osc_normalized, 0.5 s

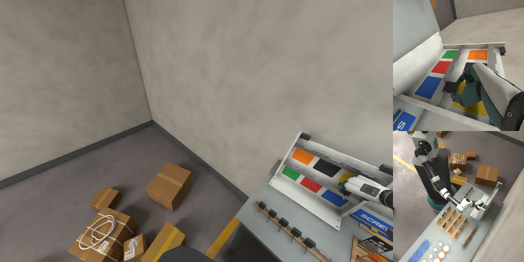R 646 -435 188, 63 -25 -73, 37 93 0, 15, tips 15 26 124, 15 67 125, 6 45 64, -10 43 57, -22 41 52. Base. Camera 71 32 751, 72 35 -60, 43 -90 0

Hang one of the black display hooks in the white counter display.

[0.019, -0.005, -0.077, -0.005, -0.017, 0.000, 1.00, 0.000, 0.000, 0.000, 0.001, -0.008, -0.004, 0.000, 0.000, 0.000, 0.000, 0.000, 0.000, -0.002, 0.000, -0.007, 0.000, 0.000, 0.000]
